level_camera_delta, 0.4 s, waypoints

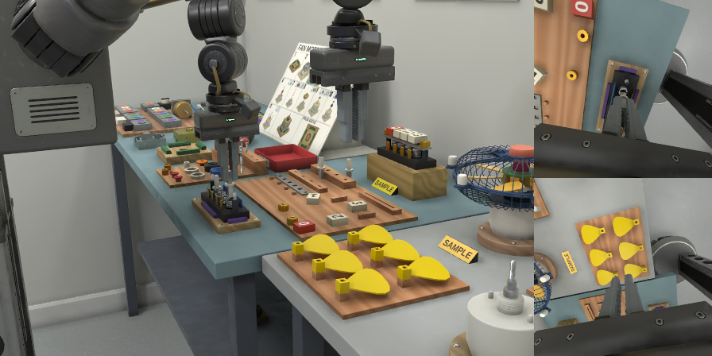R 115 201 901, 0 100 0, -93 0 -37, 8. L -82 327 1149, 0 100 -1, -93 0 -37, 7. Base. Camera 1274, -1 28 96, 100 3 0

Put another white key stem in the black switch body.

R500500500500500500501 L500517500500500500493 B500500500
